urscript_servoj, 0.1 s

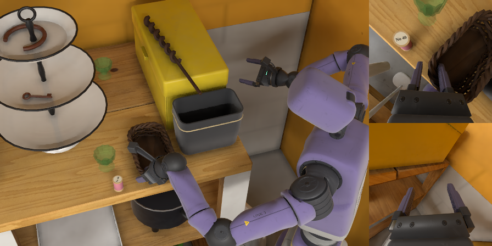R joints 2 101 -28 117 -39 -35 -77, 427 -352 54, 98 -5 -19, 6 -84 53, 68. L joints 72 49 -54 92 -122 70 31, 516 204 39, 63 -13 -77, -12 -99 7, 32. Torso joints 314. Camera 3 955 1200, 31 -62 -72, -89 -46 1
servoj([0.0379, 1.7702, -0.4905, 2.0473, -0.6730, -0.6173, -1.3518]) # right
rq_move(0) # right
servoj([1.2531, 0.8594, -0.9502, 1.6004, -2.1296, 1.2143, 0.5340]) # left
rq_move(136) # left
set_torso([0.314])

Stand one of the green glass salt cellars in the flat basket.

servoj([1.2674, 0.8606, -0.9461, 1.6065, -2.1213, 1.2326, 0.5354]) # left
